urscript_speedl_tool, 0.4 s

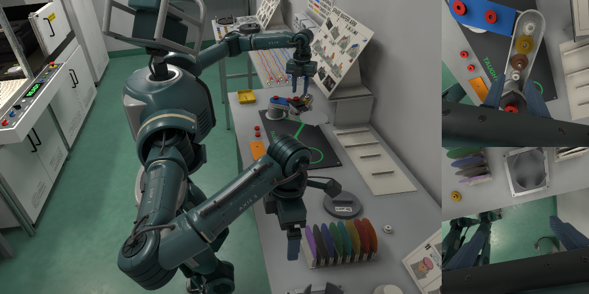R 90 574 451, 1 100 0, 8 0 -100, 110. L 267 633 1194, -1 100 -2, 88 0 -48, 34. Base. Camera 837, -5 60 80, 100 9 0

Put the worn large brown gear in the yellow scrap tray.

speedl(in_tool([0.000, 0.000, 0.000, 0.00, 0.00, 0.00]), a=5) # right
rq_move(0) # right
speedl(in_tool([0.026, 0.013, 0.034, 0.00, 0.00, 0.03]), a=5) # left
rq_move(176) # left
set_base([0.000, 0.000, 0.000])
